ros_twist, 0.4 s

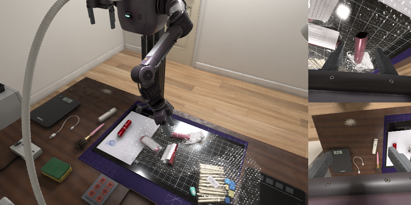R 442 40 417, 0 0 -100, 0 100 0, 110. L 570 475 64, -7 45 -89, -94 -32 -8, 62. Camera 1142 709 716, -68 -38 -63, -50 87 1

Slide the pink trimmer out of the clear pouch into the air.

right_twist: {linear: {x: 0.000, y: 0.000, z: 0.000}, angular: {x: 0.00, y: 0.00, z: 0.00}}
right_gripper: {position: 0.110}
left_twist: {linear: {x: 0.000, y: 0.001, z: -0.031}, angular: {x: -0.01, y: -0.01, z: 0.00}}
left_gripper: {position: 0.036}
